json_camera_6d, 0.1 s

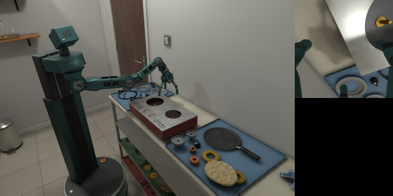R 155 -52 1540, 6 89 46, -91 -13 38, 142, tips 0 -79 153, 68 39 153, -69 40 153. Base. Camera 789, -7 -89 -46
{"arm": {"position": [0.155, -0.052, 1.540], "rotation": [-0.401, 0.444, -0.801, -0.914, -0.134, 0.383], "gripper": 0.142, "thumb": [0.000, -0.079, 0.153], "index": [0.068, 0.039, 0.153], "middle": [-0.069, 0.040, 0.153]}, "base": [0.000, 0.000, 0.000]}

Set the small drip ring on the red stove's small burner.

{"arm": {"position": [0.141, -0.072, 1.580], "rotation": [-0.278, 0.457, -0.845, -0.959, -0.075, 0.275], "gripper": 0.141, "thumb": [0.000, -0.078, 0.153], "index": [0.068, 0.039, 0.153], "middle": [-0.069, 0.039, 0.153]}, "base": [0.000, 0.000, 0.000]}
